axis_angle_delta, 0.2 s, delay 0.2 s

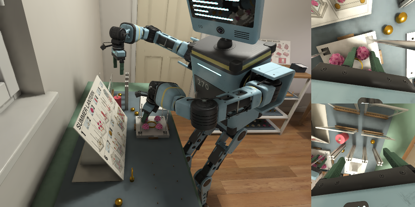R 482 -399 1093, 1 0 -100, 0 -100 0, 110. L 433 -101 910, 18 -20 -96, -75 -66 0, 39. Base. Camera 827 648 1514, -45 -73 -51, -88 47 8

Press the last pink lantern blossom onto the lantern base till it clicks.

right position: 0.2 -0.1 -0.1; rotation: 0.68 0.73 0.01 0.1
left position: 0.1 -0.1 -0.7; rotation: 0.18 0.98 0.05 0.6; gripper: 2.6
base: 0.0 0.0 0.0
